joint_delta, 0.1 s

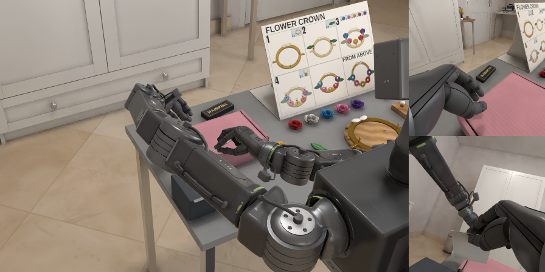R joints 46 19 -74 120 -28 -64 90, 492 107 181, 62 54 -57, 67 1 74, 0, tips 12 34 104, 20 42 105, 5 45 104, -9 35 47, -18 35 43. L joints 95 17 -130 38 -1 48 153, 696 93 135, -24 -58 -78, -92 39 0, 8, tips 12 -29 104, 18 -50 105, 4 -50 105, -10 -50 102, -23 -53 92. Torso joints 598. Base. Camera -352 608 1007, 68 -37 -63, -47 -88 1

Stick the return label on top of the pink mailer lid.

R526567543456555596523500t501507497i498495498m500497499r500500500l500500500 L500500500500500500500499t500499500i500501500m500500500r500500500l500500500 B500500500
